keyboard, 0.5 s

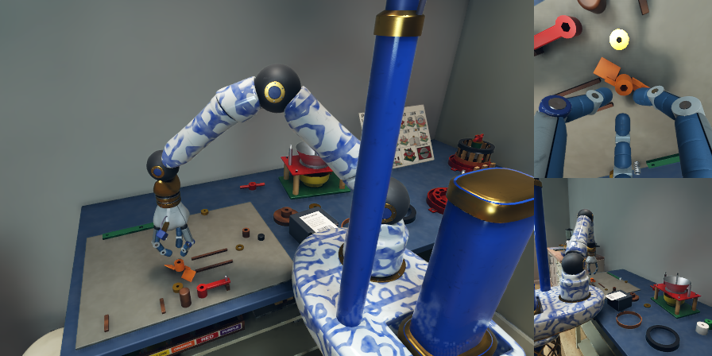R -246 586 696, 0 100 0, -88 0 48, 28, tips 0 -22 146, 18 11 146, -19 11 147. Base. Camera 686, 0 47 88, 100 0 0

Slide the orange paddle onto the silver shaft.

> a1 f23 w2 e1 z15 thumb 0 -8 0 index 8 4 0 middle -7 4 0
